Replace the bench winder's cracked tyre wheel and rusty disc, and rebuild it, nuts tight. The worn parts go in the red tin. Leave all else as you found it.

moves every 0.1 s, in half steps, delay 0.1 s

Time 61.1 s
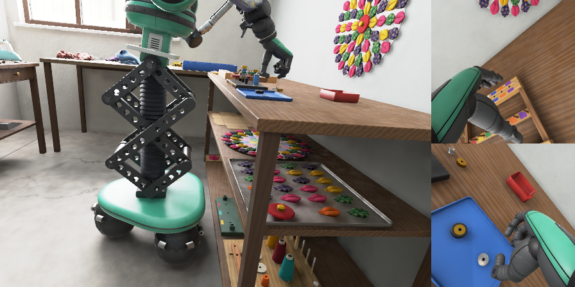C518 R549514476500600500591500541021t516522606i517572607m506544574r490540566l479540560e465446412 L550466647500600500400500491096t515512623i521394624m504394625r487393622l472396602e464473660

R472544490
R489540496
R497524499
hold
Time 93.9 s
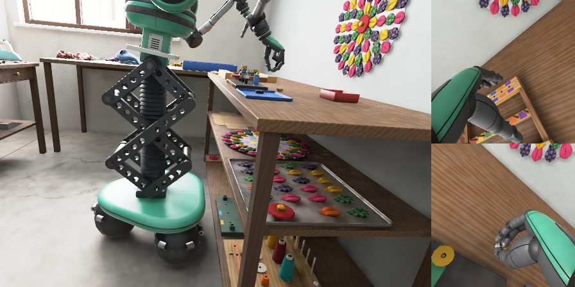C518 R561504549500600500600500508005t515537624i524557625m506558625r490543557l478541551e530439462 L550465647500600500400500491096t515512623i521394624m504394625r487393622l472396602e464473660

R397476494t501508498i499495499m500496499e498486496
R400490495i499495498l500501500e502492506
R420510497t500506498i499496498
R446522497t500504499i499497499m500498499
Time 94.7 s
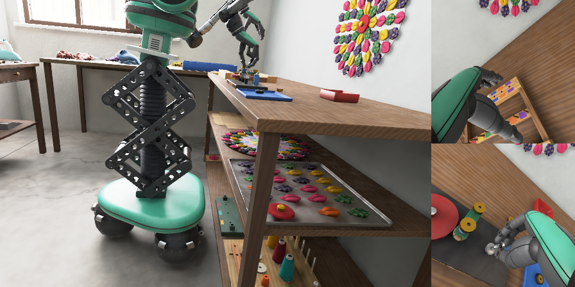C518 R534505547500600500600500508006t515536624i523557626m506558625r490542558l479541552e530439463 L550465647500600500400500491096t515512623i521394624m504394625r487393622l472396602e464473660

Rt500501500m500499500r500499503l500499503
Rt501503499i500498499m500499499
Rt501507498i499497499m500497498
R502502499r500501498l500501499
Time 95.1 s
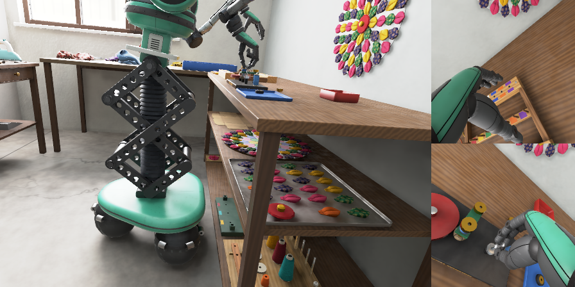C518 R534505547500600500600500509006t515536624i524557625m506558625r490541561l478540555e530439463 L550466647500600500400500491096t515512623i521394624m504394625r487393622l472396602e464473660

R504504498t501508498i499496499l501501498
R503504497t501508498m500497499r500500497
R503504497m500496499r500501497l500501498
R503504497l500500498
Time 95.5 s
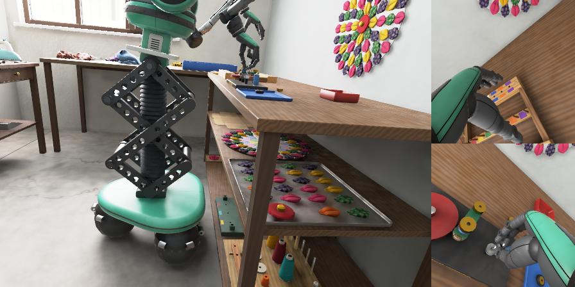C518 R535506547500600500600500509005t516537624i524557625m506558625r490542559l479541554e530439463 L550466647500600500400500491096t515512623i521394624m504394625r487393622l472396602e464473660

R504504498t500505498i499497499m500497499l500501498
R502506499t500504499m500498499l500500499
R500506500t500503499i500498499m500499499r500499501l500500501
R500506500t500503499r500499502l500499502
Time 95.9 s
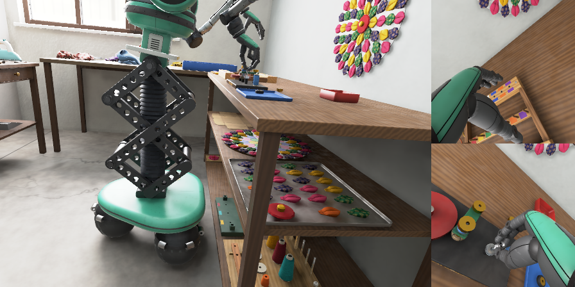C518 R536507547500600500600500509006t515537624i523557625m506558625r490543557l478541552e530440462 L550466647500600500400500491096t515512623i521394624m504394625r487393622l472396602e464473660

R500504500t500503499r500499503l501499503
R498502501
Rt500506498i499497499m500497499
Rt500508498r499500498l500501499
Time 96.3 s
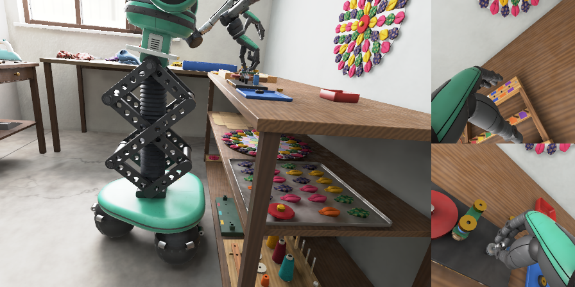C518 R536508547500600500600500509006t515536624i524557625m507558625r490542560l479540555e530440463 L550466647500600500400500491096t515512623i521394624m504394625r487393622l472396602e464473660

Ri499496499m499496499l500501498
R500502500t501508498r500501497
R500510500t501507498r500501498l500501498
R500520500t501505498i499497499m500497498l500500499
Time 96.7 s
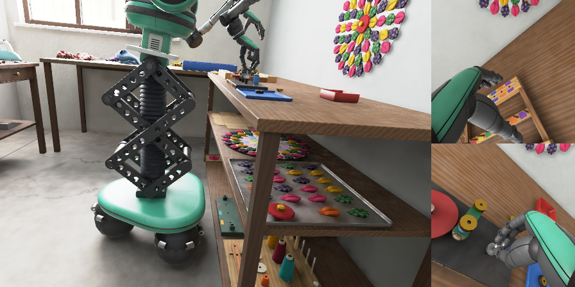C518 R536508547500600500600500509005t515537624i524557625m506557625r490542558l478541553e530440463 L550465647500600500400500491096t515512623i521394624m504394625r487393622l472396602e464473660

R500524500t500503499i499498500m501498499e502506504
R499522498t500503499m501499499r500499502l501499501
Rt500503499l501499502
R500504500t500502499i500499499m500499500r500499503l501499503
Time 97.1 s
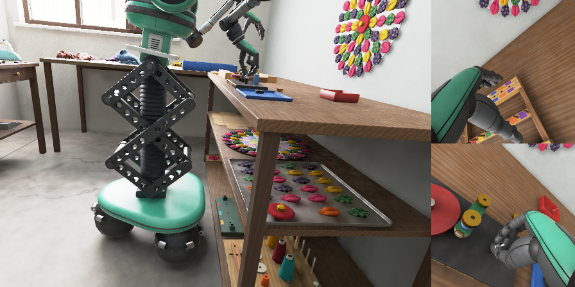C518 R536513547500600500600500509006t515536624i523557626m507557625r490542558l478541552e530442463 L550465647500600500400500491096t515512623i521394624m504394625r487393622l472396602e464473660

hold
Rr500500502l500500502
Rt500506498i500498499m500498499l500500501
R499500498t501510497i499495499m500496498r500500499l500500499
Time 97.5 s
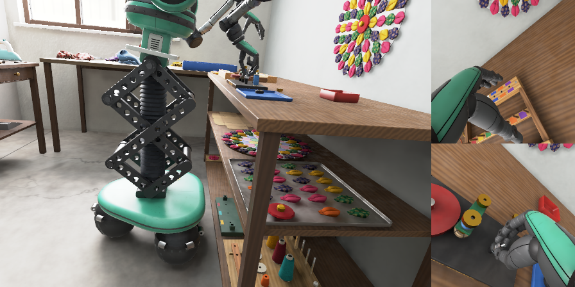C518 R536513547500600500600500509007t515536624i524557625m506558625r490541561l478540555e530442463 L550466647500600500400500491096t515512623i521394624m504394625r487393622l472396602e464473660

R499498498t501508498i499496499
Rt500502500i500499500m500499500r500500499l500500499
R500498500t500498500i500501500m500501500r500500501l500500501
Rt500498500i500502500m500502500
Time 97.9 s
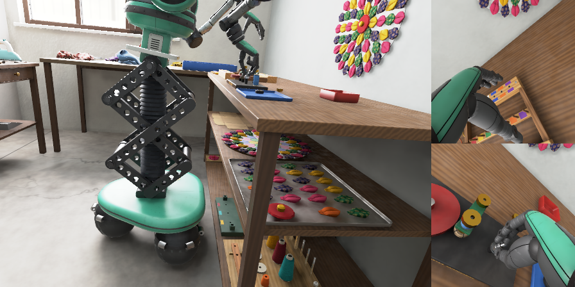C518 R536513547500600500600500509006t515536624i524557625m507558625r490541560l478540554e530442463 L550466647500600500400500491096t515512623i521394624m504394625r487393622l472396602e464473660

Rt500497500i500503500m500502500
Rt500497500i500503500m500503500
Rt500495500i500505500m500506500r500500501
Ri500505500r500500502l500500502
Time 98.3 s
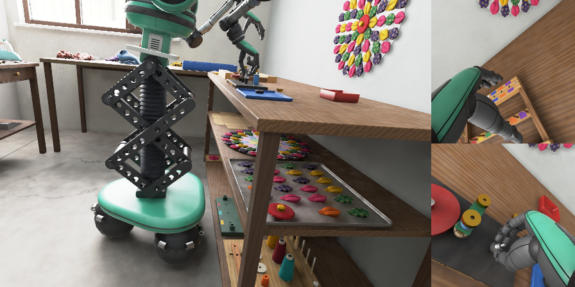C518 R536513547500600500600500509013t515533624i524561625m507561625r490541561l478540555e530442463 L550466647500600500400500491096t515512623i521394624m504394625r487393622l472396602e464473660

Rt500497500r500499503l501499503
Rr500499503
Rt500499500r500499503l501499502
hold
Rl500500501
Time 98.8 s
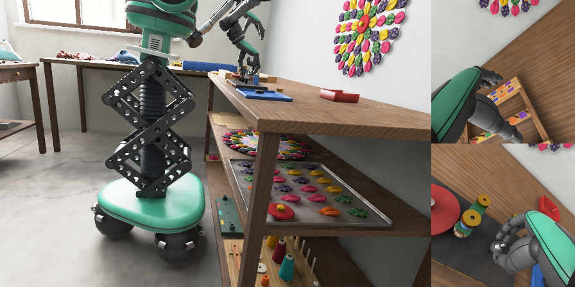C518 R536513547500600500600500509021t515529624i524565625m507565625r490540565l479539559e530442463 L550466647500600500400500491096t515512623i521394624m504394625r487393622l472396602e464473660

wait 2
R500484500
R500468500
R500458500
R502458499t500496501i500503500m500503500
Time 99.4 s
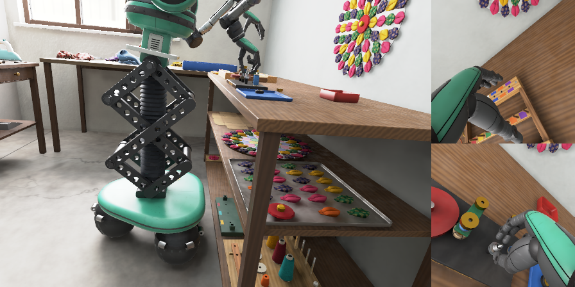C518 R536509547500600500600500509021t515529624i524565625m507565625r490540566l479539559e530441463 L550466647500600500400500491096t515512623i521394624m504394625r487393622l472396602e464473660

R525460493t500494501i500505500m500505500e493476483
R555468487e489476474
R582484482t500497500e487488471
R595504478e488502472
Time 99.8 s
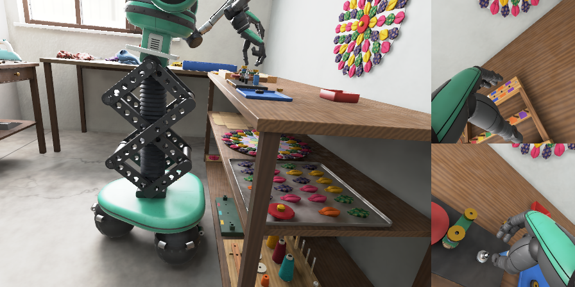C518 R541501545500600500600500509030t515524625i524569625m507569625r490540566l479539559e528436459 L550465647500600500400500491096t515512623i521394624m504394625r487393622l472396602e464473660

R597522478e492512482
R593534479e496518486
R583552481e500526496
R569564483e502530504
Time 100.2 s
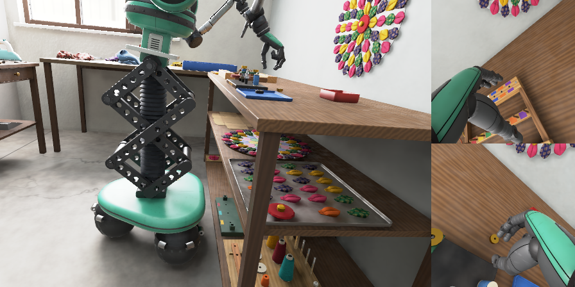C518 R562505541499600500600501509032t515523625i524570625m507570625r490540566l479539559e526438455 L550466647500600500400500491096t515512623i521394624m504394625r487393622l472396602e464473660

R544564490e503528507
R519554494
R506532498
hold
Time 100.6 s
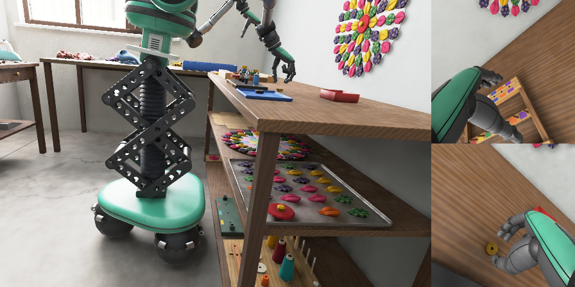C518 R572518538499600500600501509032t515523625i524570625m507570625r490540566l479539559e527444456 L550466647500600500400500491096t515512623i521394624m504394625r487393622l472396602e464473660

hold
hold
R498500501
hold
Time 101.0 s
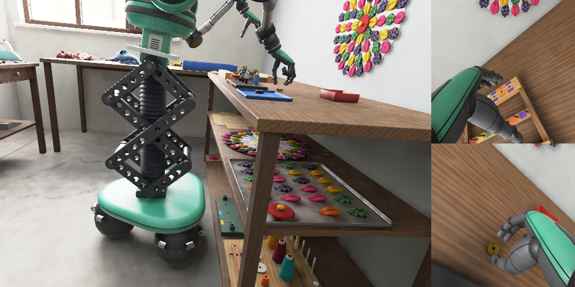C518 R573519538500600500600500509032t515523625i524570625m507570625r490540566l479539559e527444456 L550465647500600500400500491096t515512623i521394624m504394625r487393622l472396602e464473660

R498500501
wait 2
R500500500
hold
R500502500
R500506500
R500512500
R500520500
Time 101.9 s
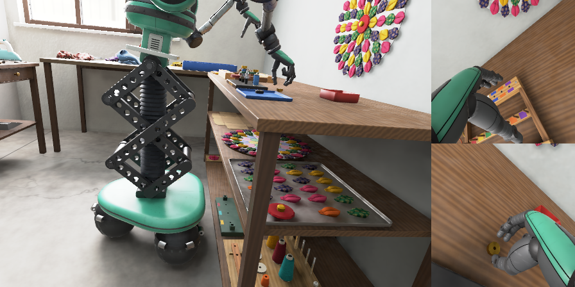C518 R573520538500600500600500509032t515523625i524570625m507570625r490540566l479539559e527445456 L550466647500600500400500491096t515512623i521394624m504394625r487393622l472396602e464473660

R500524500
R500522500
R500518500
R500510500
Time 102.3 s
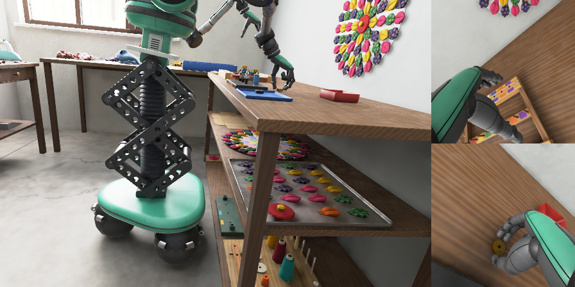C518 R573524538500600500600500509032t515523625i524570625m507570625r490540566l479539559e527447457 L550466647500600500400500491096t515512623i521394624m504394625r487393622l472396602e464473660

hold
hold
Rt500506500i500495500m500495500
hold
Rt500506500i500495500m500495500
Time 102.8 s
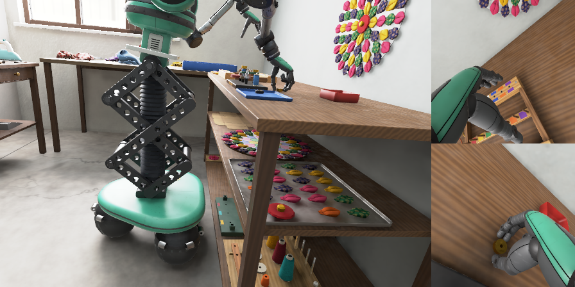C518 R573526538500600500600500509031t515523625i524569626m507569625r490540566l479539559e527448457 L550465647500600500400500491096t515512623i521394624m504394625r487393622l472396602e464473660

Rt500502500i500499500m499500500
Rt501509498i499496499m499497499r500500499l500500499
Rt501516495i499493498m499493497r500500497l501500497
Rt502520493i499490497m500491496
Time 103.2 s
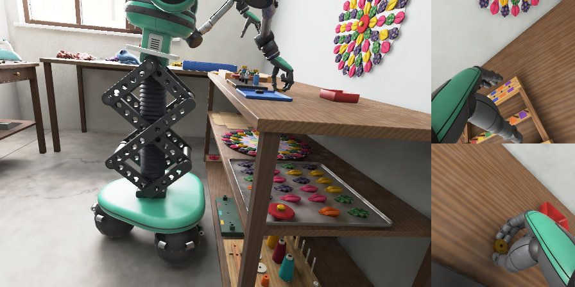C518 R573526538500600500600500509022t515528625i524565625m506566625r490540566l479539559e527448457 L550466647500600500400500491096t515512623i521394624m504394625r487393622l472396602e464473660

Rt501512497i499494498m500494498r500500497l501501497
Ri499493498m500493498r500500497l501501497
hold
Rt501512497r500500497l500500498
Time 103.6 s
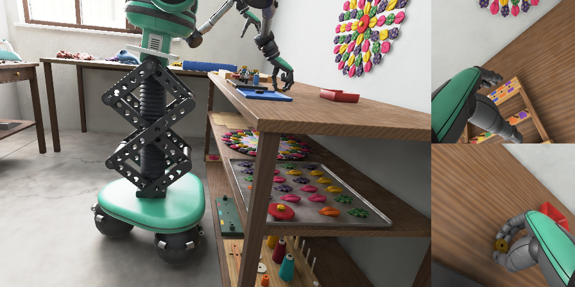C518 R573526538500600500600500509020t515530624i524564625m506565625r490540562l479540555e527448457 L550466647500600500400500491096t515512623i521394624m504394625r487393622l472396602e464473660

hold
Rt501513496r500501497l500500498
R500492500
R500480500
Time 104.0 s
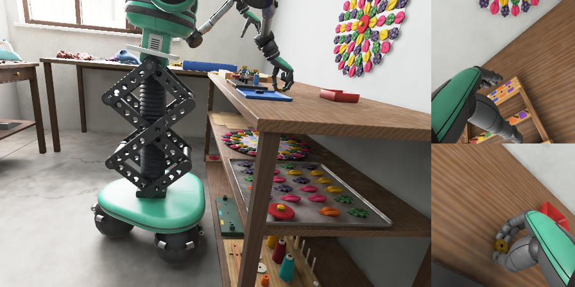C518 R573526538500600500600500509019t515530624i524563625m506565625r491540558l479540553e527448457 L550466647500600500400500491096t515512623i521394624m504394625r487393622l472396602e464473660

R500470500r499501499l500501499
R498468501e500476496
R494460501500494500500
R488448503500482500500r500501499l500501499
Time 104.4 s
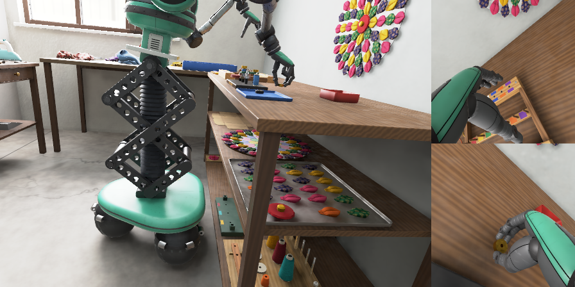C518 R573519538500600500600500510019t515530624i524564625m506565625r490541557l479541552e527445456 L550466647500600500400500491096t515512623i521394624m504394625r487393622l472396602e464473660

R470438506500468500500
R444432511500458500500
R419436515500452500500m500492497r500501499e478464464
R404450520500452500500t501515496i499492498
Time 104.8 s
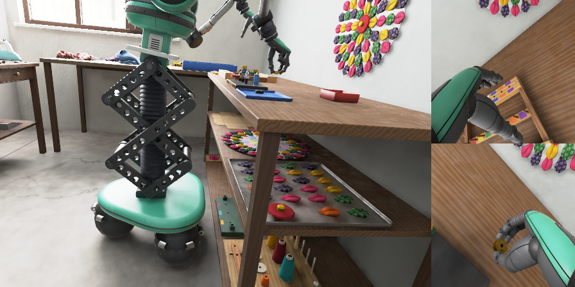C518 R564506540500600500594500535019t515530624i524564625m506565625r490542556l478542551e524439450 L550466647500600500400500491096t515512623i521394624m504394625r487393622l472396602e464473660

R396466521500450500500t501517495m500491497
R392484523498448501500t501518494i498491497m500490496
R408500520498448501500e491494484
R437516514501450502500m499490496e492500486
